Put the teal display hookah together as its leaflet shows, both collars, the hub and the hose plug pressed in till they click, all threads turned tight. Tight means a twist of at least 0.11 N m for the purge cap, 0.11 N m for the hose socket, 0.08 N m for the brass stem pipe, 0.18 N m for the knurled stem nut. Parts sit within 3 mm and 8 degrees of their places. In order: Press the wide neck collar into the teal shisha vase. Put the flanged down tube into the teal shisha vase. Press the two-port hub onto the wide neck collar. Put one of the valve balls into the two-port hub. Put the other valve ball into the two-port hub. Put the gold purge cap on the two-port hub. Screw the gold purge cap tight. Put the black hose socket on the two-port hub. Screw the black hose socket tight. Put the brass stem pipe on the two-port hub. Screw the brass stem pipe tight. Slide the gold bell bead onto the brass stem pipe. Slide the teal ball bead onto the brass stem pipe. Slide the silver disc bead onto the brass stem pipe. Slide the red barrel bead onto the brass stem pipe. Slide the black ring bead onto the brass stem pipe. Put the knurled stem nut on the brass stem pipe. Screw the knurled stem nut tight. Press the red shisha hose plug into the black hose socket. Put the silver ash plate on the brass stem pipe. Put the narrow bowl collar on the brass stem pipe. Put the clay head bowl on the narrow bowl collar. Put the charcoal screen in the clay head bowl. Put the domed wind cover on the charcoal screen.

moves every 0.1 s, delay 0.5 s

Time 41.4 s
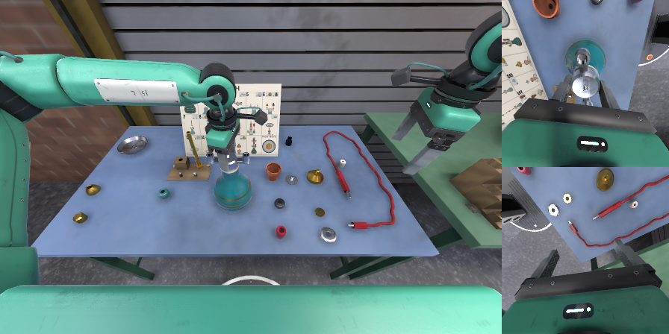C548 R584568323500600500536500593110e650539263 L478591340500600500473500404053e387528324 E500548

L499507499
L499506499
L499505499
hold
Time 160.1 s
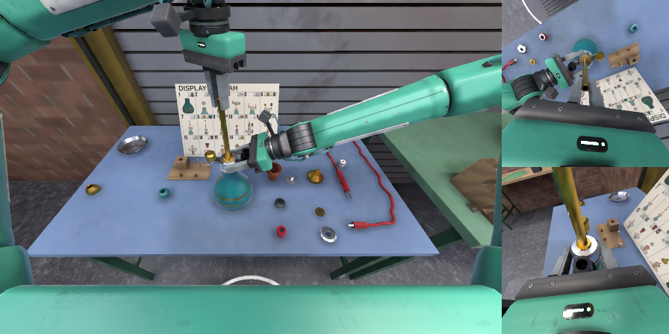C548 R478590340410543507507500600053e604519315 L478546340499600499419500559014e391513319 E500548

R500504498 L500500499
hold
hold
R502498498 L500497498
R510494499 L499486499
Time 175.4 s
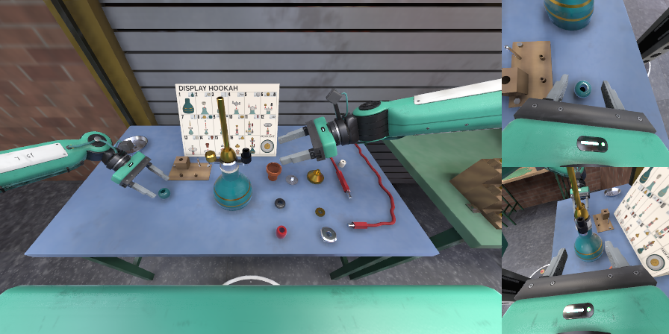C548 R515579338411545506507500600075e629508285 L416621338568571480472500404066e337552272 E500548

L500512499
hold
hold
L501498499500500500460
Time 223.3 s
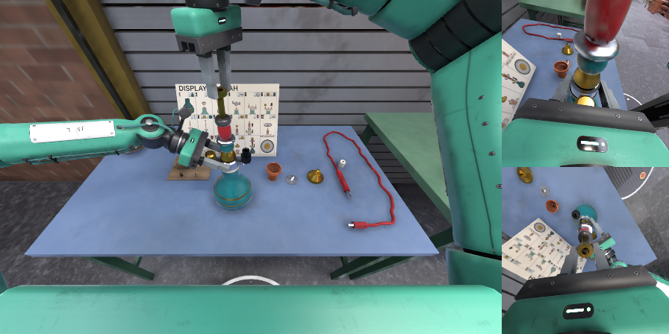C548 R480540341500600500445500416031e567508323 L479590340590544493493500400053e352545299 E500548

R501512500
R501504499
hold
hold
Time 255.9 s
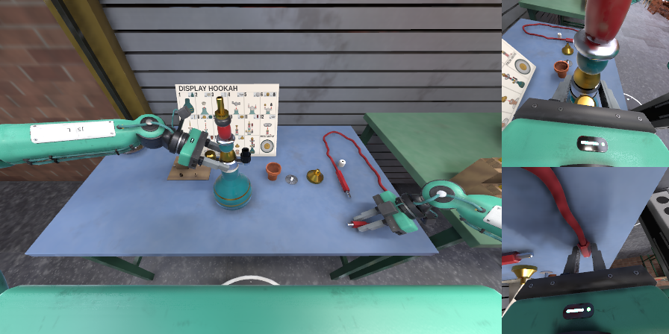C548 R582633307443582500499500400021e655561229 L479590341590544493493500400053e351545299 E500548

R480472505502477488500
R476473507503472486500
R475474508504471486500
R475474508506471487500
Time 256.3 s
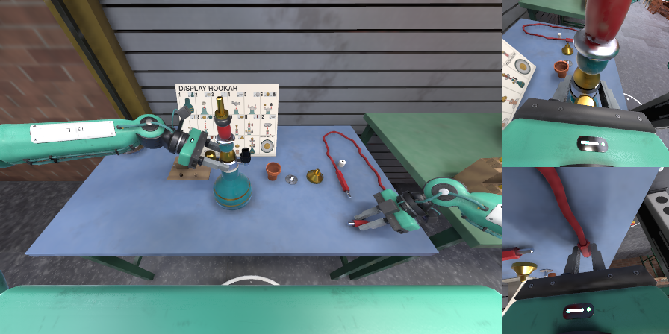C548 R581628307443582499501500400021e655561229 L479590341590544493493500400053e351545299 E500548

R476473509507471487500
R476473510508472488500e482471553
R475473511510472490500e478469548
R475473511511472491500
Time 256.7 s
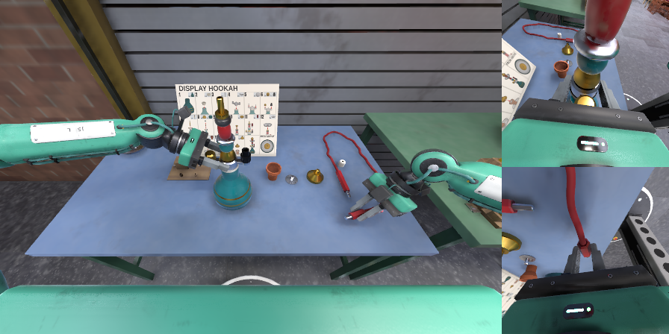C548 R572616310463592485537500407021e655553251 L479590341590544493493500400053e351545299 E500548

R475473512512472492500
R474473512512472493500 L500507500
R474473512513472494500
R473472513514472496500
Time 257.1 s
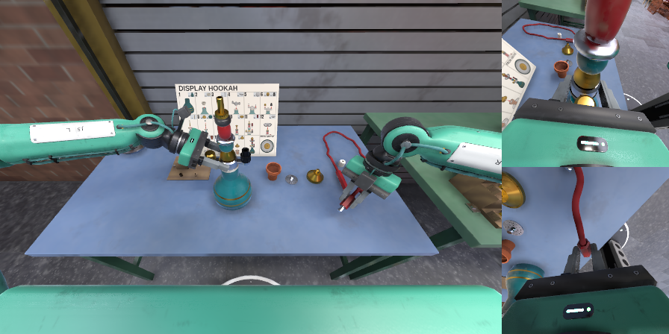C548 R562605315487598486572500431021e648541273 L479590340590544493493500400053e351545299 E500548

R473472514514472498500e481478516
R472472514515471499500e484480512
R471473513515472501500e487487509
R471475513515472503500e491492505
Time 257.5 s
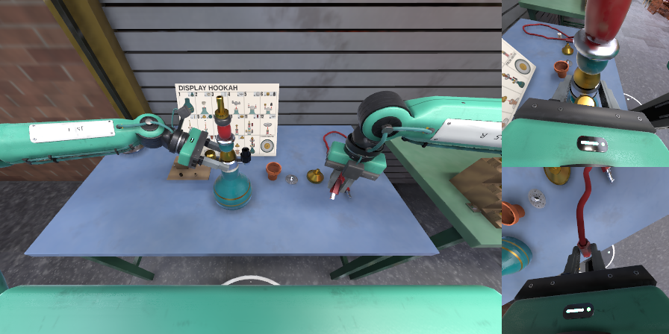C548 R552593320501600502594500467021e638530288 L479589340590544493493500400053e351545299 E500548

R471477513514472504500
R470479512514472505500 L500508500
R470481511513472506500
R470483510513472508500
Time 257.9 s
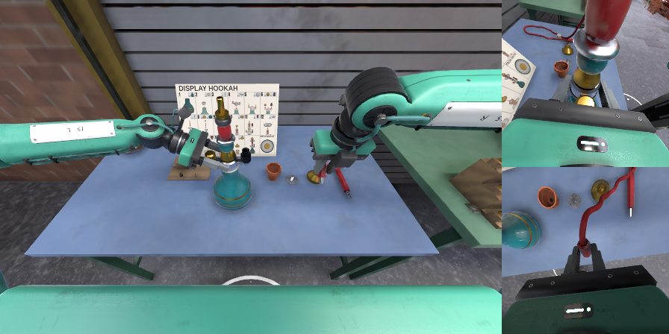C548 R540582326498597523600500508021e631523294 L479590340590544493493500400053e351545299 E500548

R470484510512472510500e505512500
R469485510510473511500
R467487510509473511500
R462490510508472512500
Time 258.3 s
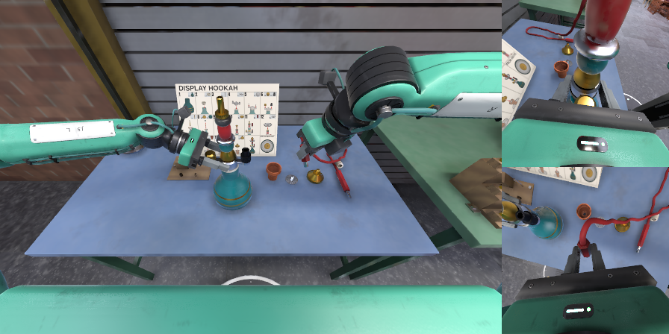C548 R527572332480590538588500548021e629522296 L479590340590544493493500400053e351545299 E500548

R459493510507472514500
R458497510506472515500e489527521
R461501510504473515500
R467504508503477513500 L500507500
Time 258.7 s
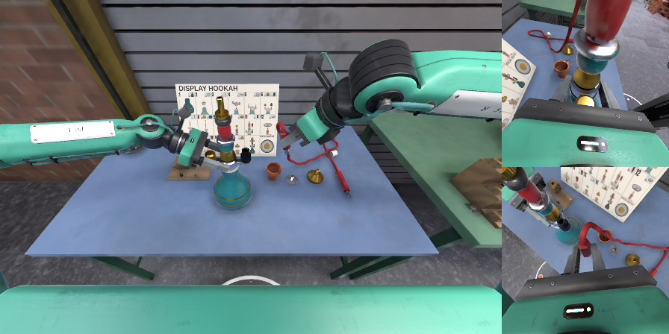C548 R513566336452579537561500579021e630528297 L479590340590544493493500400053e351545299 E500548

R475506505501482510500
R486504502501490506500
hold
R500500499500499501500
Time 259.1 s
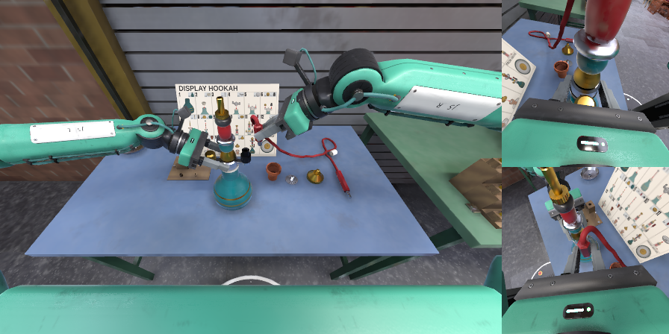C548 R496565341426565518524500597021e625539306 L479590340590544493493500400053e351545299 E500548

hold
hold
hold
hold
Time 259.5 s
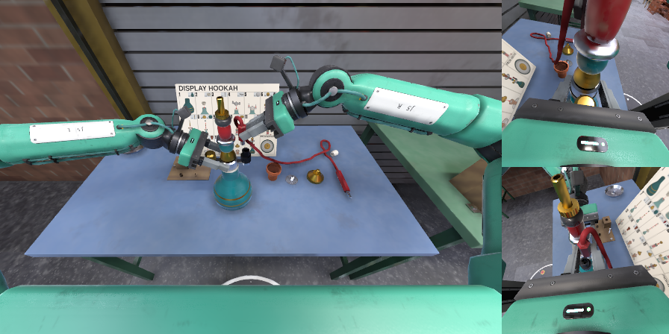C548 R489567342418557506507500600021e622548311 L479590340590544493493500400053e351545299 E500548

hold
R501500499
hold
hold
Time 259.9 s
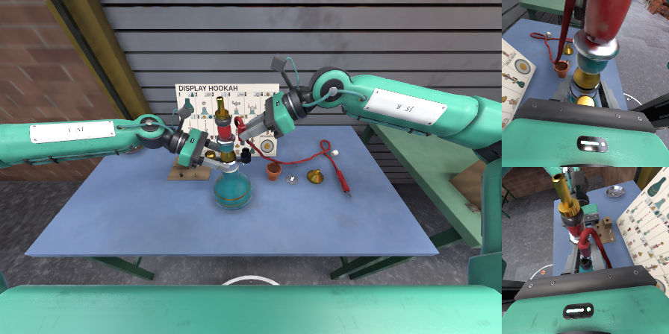C548 R489567342418557505507500600021e622548311 L479590340590544493493500400053e351545299 E500548

hold
R503502494
R506505490500500501500
R506507492
R503508497
R500508499
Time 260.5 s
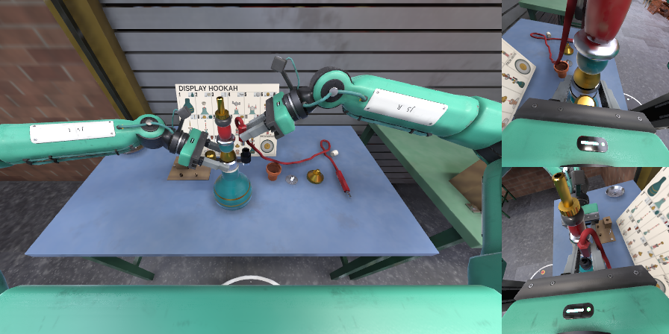C548 R490567342418557505507500600021e622548311 L479590340590544493493500400053e351545299 E500548

R499508500
R500511499
R499513499
R499514499
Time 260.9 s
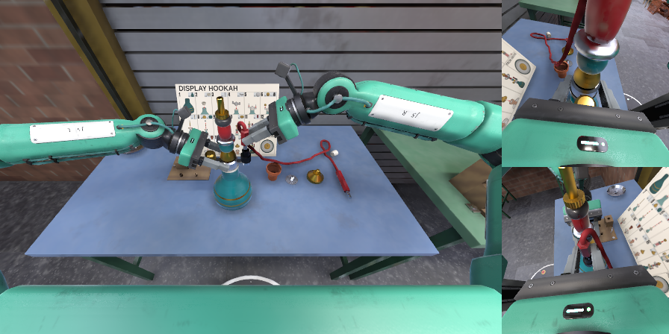C548 R491569339418556505507500600021e624550309 L479590340590544493493500400053e351545299 E500548

R499514499
R499514499 L500508500
hold
R499508499
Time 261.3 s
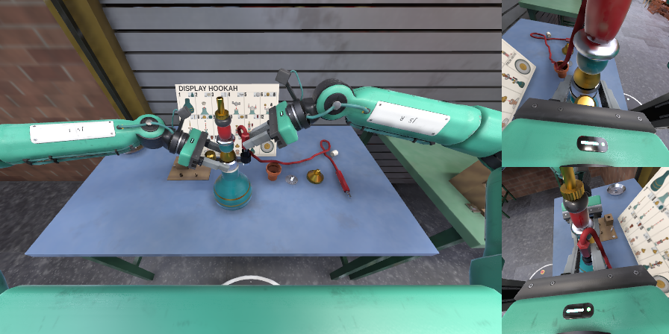C548 R492573340417556506507500600021e625552309 L479590340589544493493500400053e351545299 E500548

R499506499
hold
hold
R500500500500500500500
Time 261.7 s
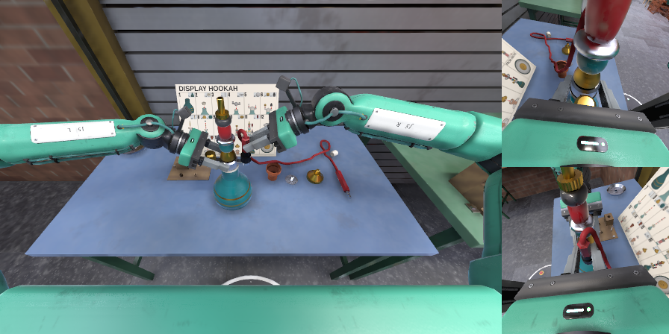C548 R492574340416555506507499600021e625553309 L479590341589544493493500400053e351545299 E500548

hold
hold
hold
hold
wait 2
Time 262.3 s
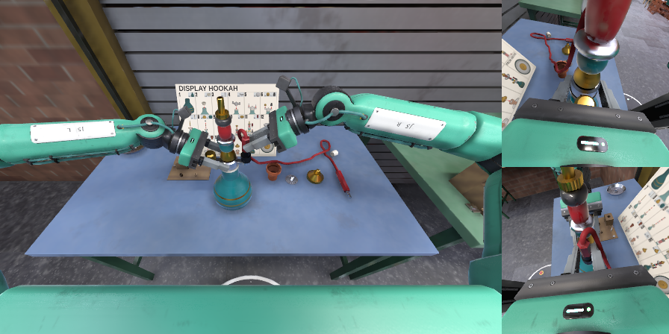C548 R492574340417555506507499600021e625553309 L479590340590544493493500400053e351545299 E500548

hold
R500500500500500500514
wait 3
R502499499
R510497499499500499500
R521495499 L500507500
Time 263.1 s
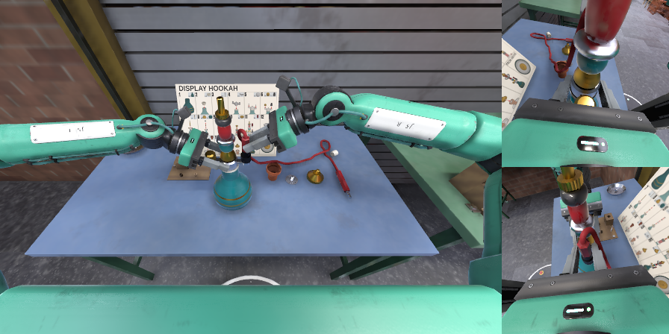C548 R492574340417555506507499600035e625553309 L479590340590544493493500400053e351545299 E500548

R533494499 L500505500
R541495499 L501502500500499502522
R545497499
R542498499
R533499499e518501475
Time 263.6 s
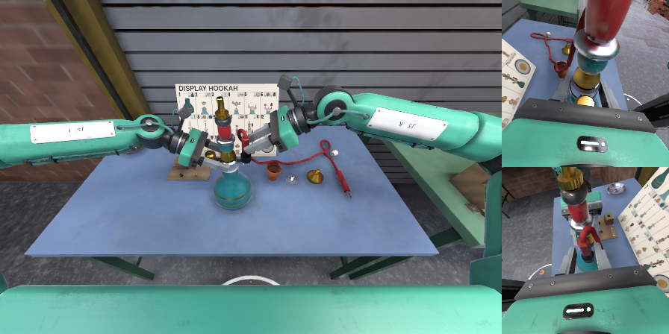C548 R495573339417556506507500600035e628553306 L479590340590544493493500400053e351545299 E500548

R521500499 L497498498501500501500
R510500499 L486493499
L475487500
L465483501
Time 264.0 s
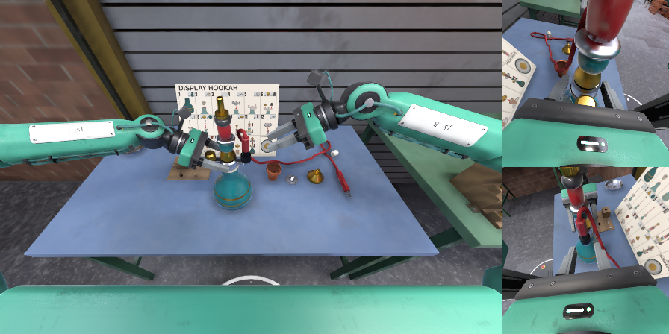C548 R512572338417556506507500600035e639556291 L479590340589545494493499400075e352545298 E500548

L459484501500500501500
L453492503500500505500e485496471
L451501507501500509500
L450509515501500511500
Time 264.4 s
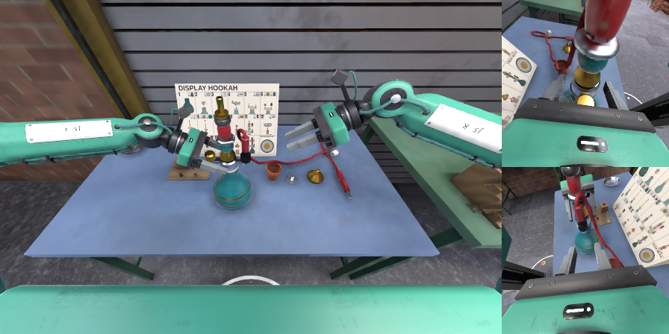C548 R520572338417556505507500600035e642556286 L475588340589546494493500400075e348544294 E500548

L452515522500500511477
L453519527500499514500
L454521528501499517500e504492507
L455520528501499517500e506490510
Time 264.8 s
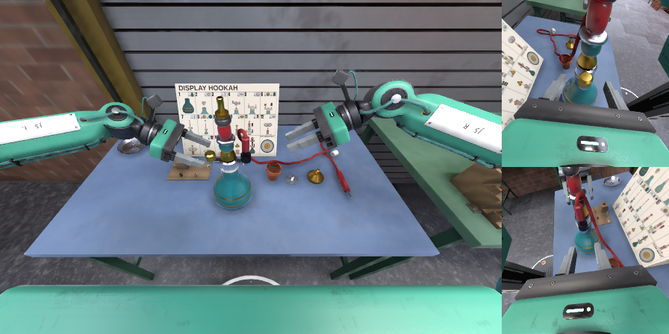C548 R520572338417556505507500600035e642556286 L457583342587550495494500400075e341543281 E500548

L454520529501499516500e507491512
L454521530500499515500
L455520530500500514500
L456521530501500514500
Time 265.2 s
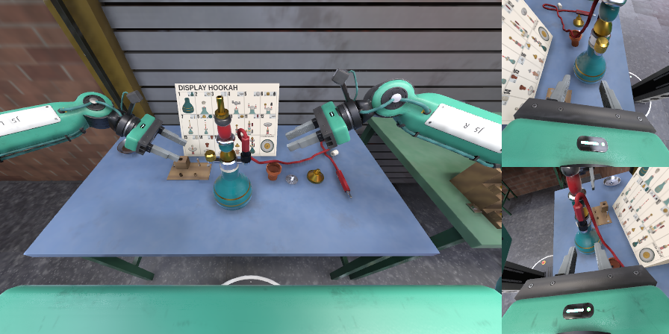C548 R520572338417556505507500600035e642556286 L437590352576564496495500400052e341543280 E500548

L456521530501499514500
L456520529501499514500e513496522
L455520530501499514500e515496524
L455519530501499514500e516498525
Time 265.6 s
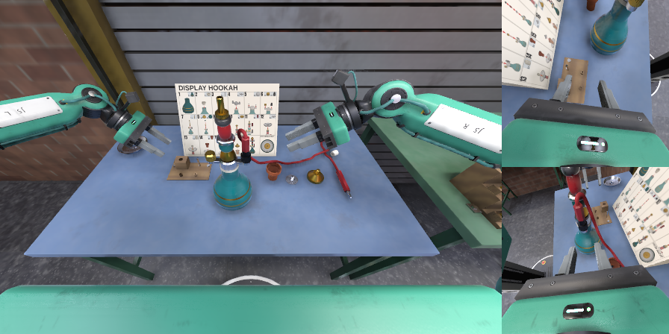C548 R520572338417556505507500600035e642556286 L417599365561579497496500400052e343540285 E500548

L455520529500499514500
R500499499 L455519530501499515500
L456520530501499514500
L455519530501500514500
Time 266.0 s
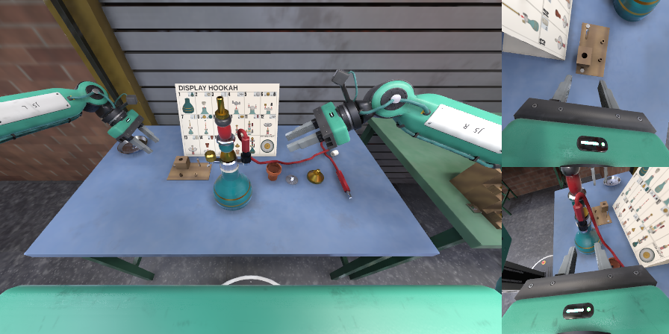C548 R520572338417556505507500600035e642556286 L398607377545590498496500400052e348539292 E500548

L455519530500500514500
L456519530500499514500
L460518528501499513500
L468514522501500511500
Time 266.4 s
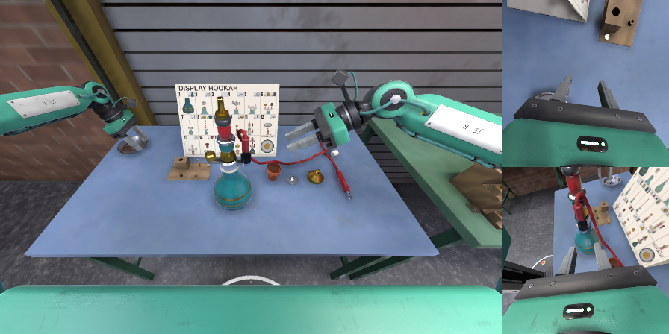C548 R520572338417556505507500600035e642556286 L379616390526596500498500400052e355541302 E500548

L478509514501500508500
L489504507
hold
hold
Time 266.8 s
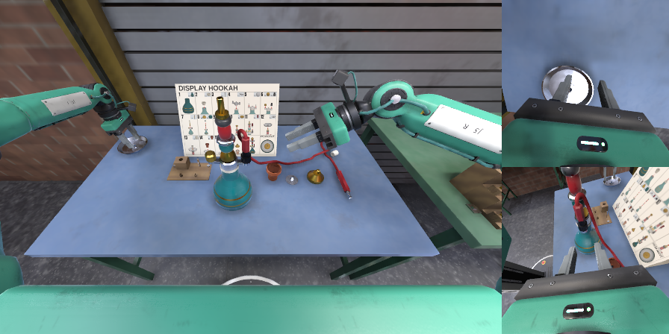C548 R520572338417556505507500600035e642556286 L360624403508600499499499400052e367548315 E500548

hold
hold
hold
hold
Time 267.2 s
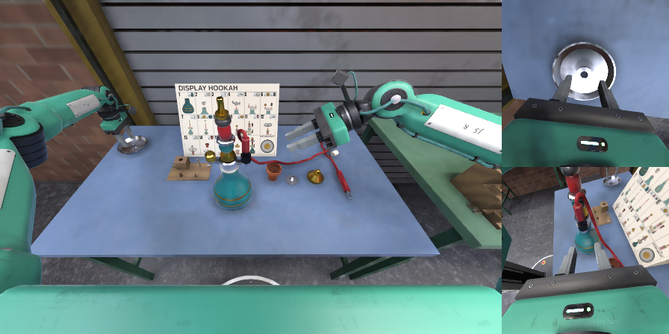C548 R520572338417556505507500600035e642556286 L352627409499600500499500400052e373553319 E500548

L502498499
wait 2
R502501500500499499496 L501500498
R510508506500497493500 L501507498
R520516513500495486500 L501515499
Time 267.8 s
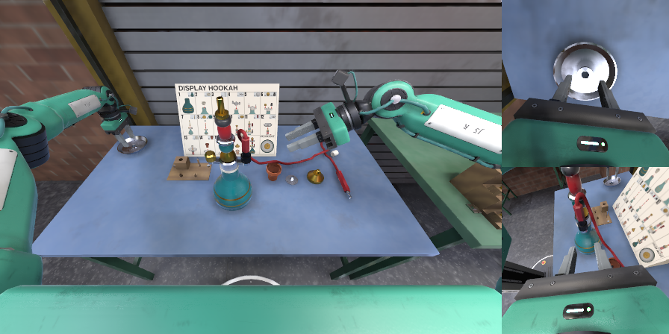C548 R520572338417556505507500600035e642556286 L352627409499600500499500400052e373552319 E500548

R529524520501493480500 L502518500500500499500
R536529525501492476500 L502514499500500499460
R541532528502491473500 L501507498500500500460
R542531528503491473500 L501501499500500500460
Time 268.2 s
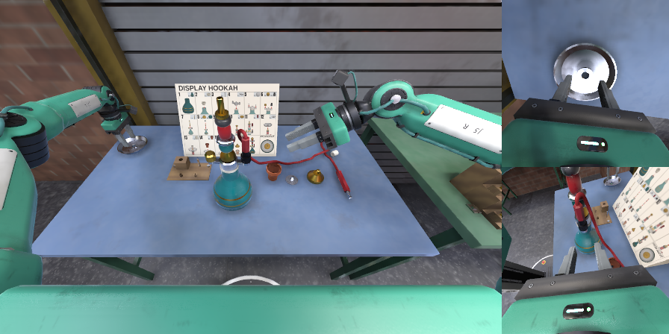C548 R520573339418557504506500600031e642556287 L352627409499600500499500400052e373553319 E500548

R542531529504491472500 L500499499500500500490
R542531529505491472500e484489519 L501499498500500500490
R542530530506491473500 L500499498500500500490
R543529531507491473500 L501497498
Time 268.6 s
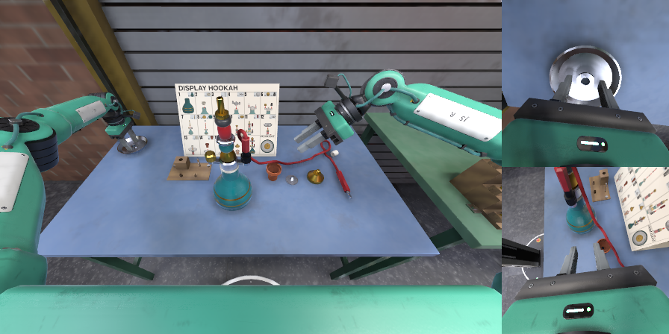C548 R534584348439579497495500600031e638554292 L353634409500600500499500400035e374557320 E500548

R543528531507491473500 L503486498
R543528532508490473500 L506472496
R543527532510490474500 L518463487
R542526532511491474500 L530462479
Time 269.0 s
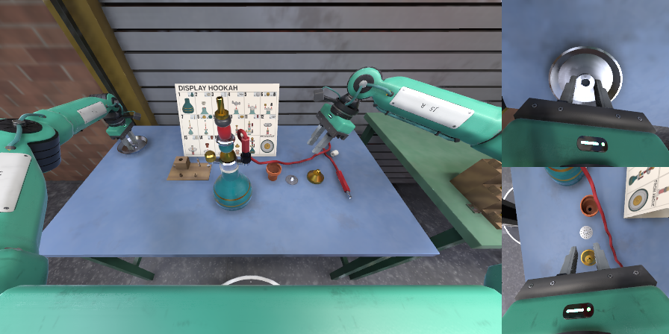C548 R552597360475597495482500598031e633550299 L353634409500600500499500400035e374557320 E500548

R541525532512491475500e489502511 L536462475
R539524531512491476500e490503510 L537463475
R531519525510492481500e492505508 L538464475
R521513517507495487500e495506505 L538464476
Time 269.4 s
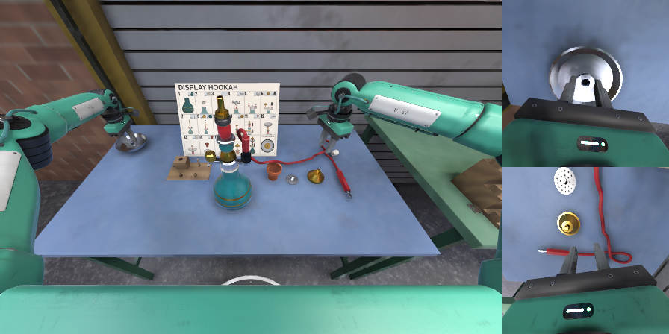C548 R570609373513599504468501595031e628549305 L355627408499600500499500400035e369549316 E500548

R511506509505497493500e496503503 L538463475e494483487
L538463475499501500500e496486488
R500499500 L537464475e498486490
L538463477e501481492
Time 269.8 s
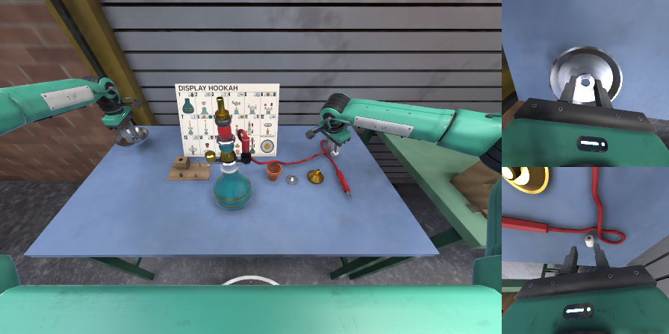C548 R587620386545587521456501590031e624551308 L369613398499600501499501400035e360536306 E500548

L538464476e503481494
L538464476e504482495
L538464475e505483496
L538464475e507482497
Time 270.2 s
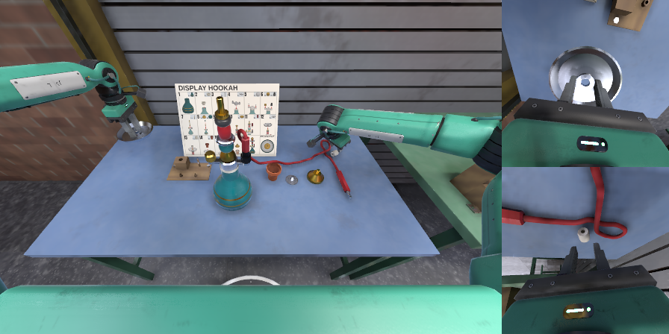C548 R591622389551582527453500588031e624551309 L385597388499600500498500400035e357527299 E500548

L538464476
L538464476
L537465476
L537465476
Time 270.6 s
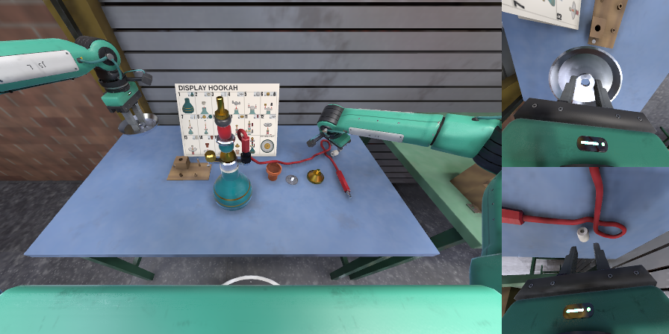C548 R591622390551582527453500588031e624551309 L401583378500600500498500400035e357519295 E500548

L538465476e515478501
L538465475e518476501
L539465475
L539467475
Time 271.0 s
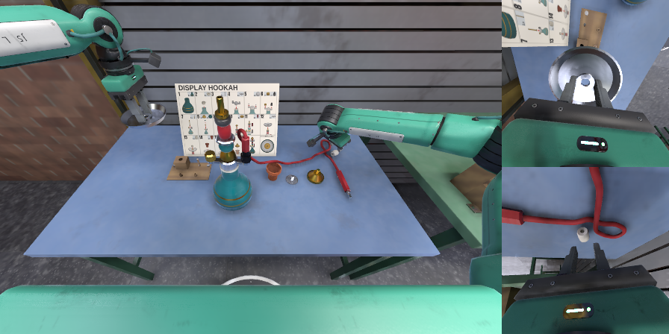C548 R591622390551582527453500588031e624551309 L416568368500600500498500400035e360512294 E500548

L539468475
L539470475e523477502
L541473474500500500500e525477502
L541478475e526480503
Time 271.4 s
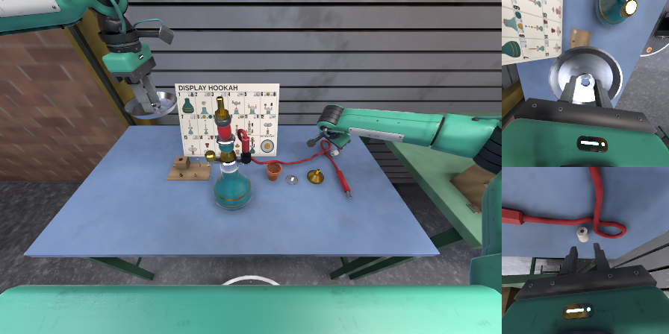C548 R591622390551582527453500588031e624551309 L432553358500600500498500400035e366502293 E500548

L534487480e522486504
L524493486
L512497492
hold
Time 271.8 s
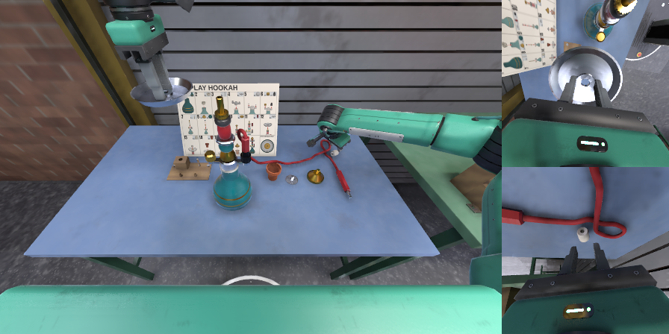C548 R591622390551582527453500588031e624551309 L449541347500600500498500400035e375493293 E500548

hold
hold
hold
hold
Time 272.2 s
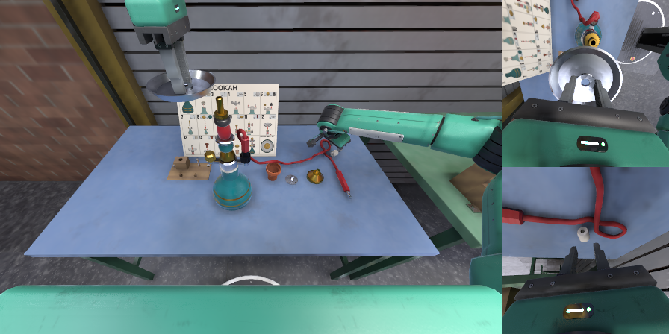C548 R591622390551582527453500588031e623551309 L462536340500600500498500400035e382488293 E500548

L498499499
R500498498
hold
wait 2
L510501499
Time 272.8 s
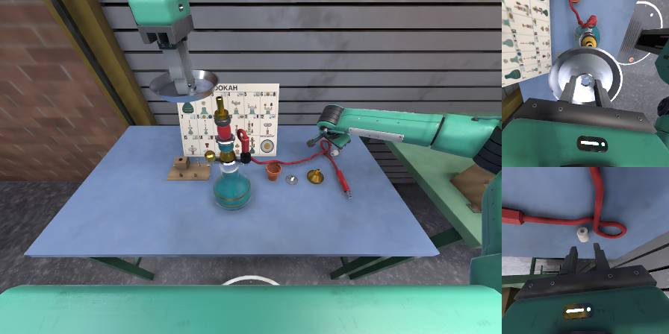C548 R591622390551582527453500588031e623551309 L462536340500600500498500400035e382488293 E500548

L520503500
L528505500500500499500
L530505500e523495511
L525504500
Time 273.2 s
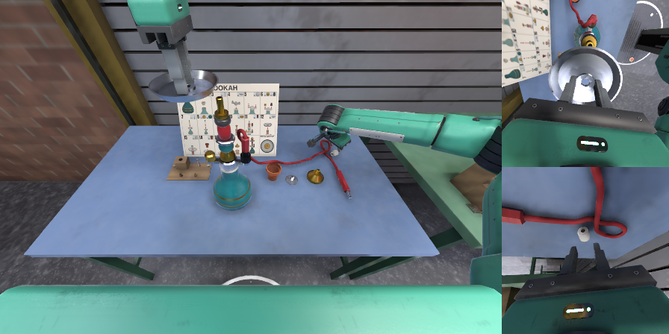C548 R591622390551582527453500588031e624551309 L462536340500600500498500400035e382488293 E500548

L519503499
L510505499
L503506499
L499508499
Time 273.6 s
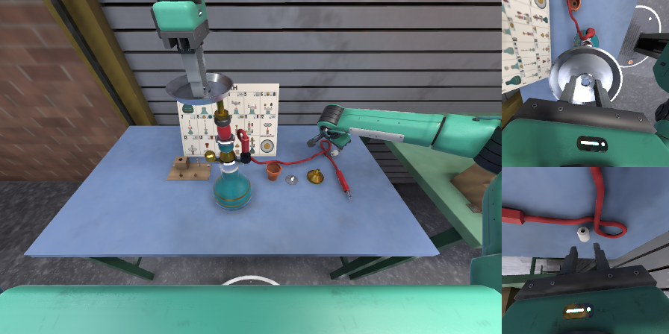C548 R591622390551582527453500588031e624551309 L472538340500600500498500400035e389487297 E500548

L498510499
L499514499
L499517499
L499515499
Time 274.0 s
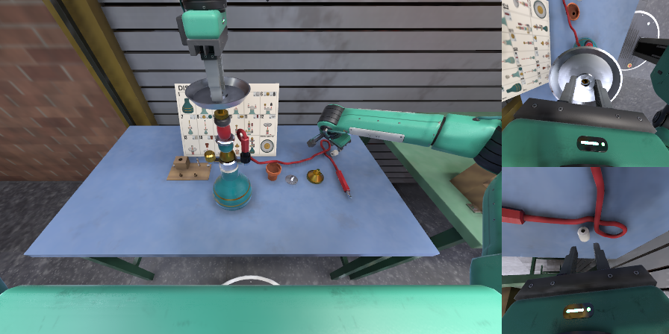C548 R591622390551582527453500588031e624551309 L478540340501600500498500400035e394486299 E500548

L499509499
L500504499
hold
hold
